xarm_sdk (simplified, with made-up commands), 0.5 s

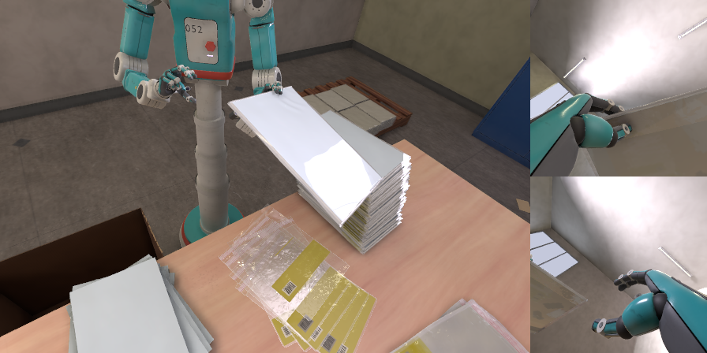R 367 25 1206, 62 78 -3, 2 2 100, 46, tips 9 3 82, 16 58 82, 4 59 83, -6 26 44, -14 26 39. L 360 209 1201, 82 36 45, 53 -15 -84, 3, tips 9 -27 82, 15 -40 83, 5 -40 82, -7 -28 37, -15 -28 34. Camera 933 151 1531, -70 7 -71, 0 100 10
right.set_servo_cartesian([367.4, 24.7, 1206.2, 91.5, -0.1, 141.4])
right.set_gripper_position(615)
right.move_thumb(9.4, 2.7, 82.2)
right.move_index(15.9, 58.1, 82.4)
right.move_middle(4.4, 58.8, 82.8)
right.move_ring(-6.2, 26.4, 43.8)
right.move_little(-14.3, 26.2, 38.8)
left.set_servo_cartesian([360.4, 208.7, 1201.4, -61.9, -18.4, -75.8])
left.set_gripper_position(44)
left.move_thumb(9.2, -26.7, 81.6)
left.move_index(14.9, -40.2, 82.8)
left.move_middle(5.1, -39.7, 82.2)
left.move_ring(-7.1, -28.1, 36.6)
left.move_little(-14.5, -27.6, 33.8)

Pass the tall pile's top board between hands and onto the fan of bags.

right.set_servo_cartesian([371.4, 43.9, 1229.9, 89.7, -0.1, 143.2])
right.set_gripper_position(529)
right.move_thumb(9.9, 5.1, 82.3)
right.move_index(15.9, 56.7, 82.5)
right.move_middle(4.4, 56.7, 83.3)
right.move_ring(-6.4, 26.4, 44.4)
right.move_little(-14.2, 26.2, 38.4)
left.set_servo_cartesian([360.1, 208.1, 1197.2, -61.5, -18.5, -83.3])
left.set_gripper_position(0)
left.move_thumb(12.3, -38.7, 76.7)
left.move_index(13.9, -32.0, 79.8)
left.move_middle(4.1, -32.7, 78.5)
left.move_ring(-7.2, -28.3, 36.4)
left.move_little(-14.1, -26.9, 33.7)
